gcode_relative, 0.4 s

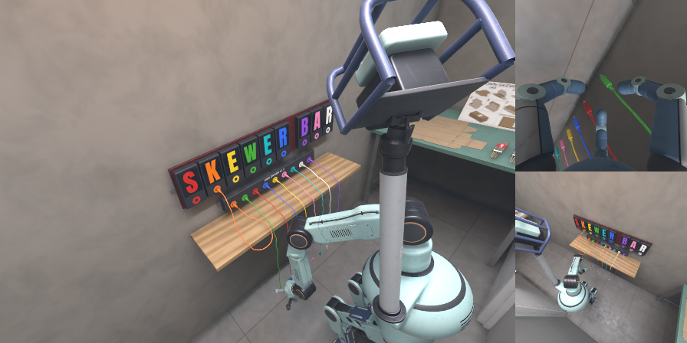R 358 207 348, 59 0 -81, 81 0 59, 51, tips 0 -33 135, 29 17 135, -29 17 135. Base. Camera -203 681 1661, 68 -47 -56, -62 -78 -10

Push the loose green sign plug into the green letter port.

G91 G1 X33.4 Y0.9 Z-13.9 A0.2 B0.4 C0.0 S38.6
M100 (index) -2.7 -1.0 -0.1
M100 (middle) 3.6 -1.5 0.4
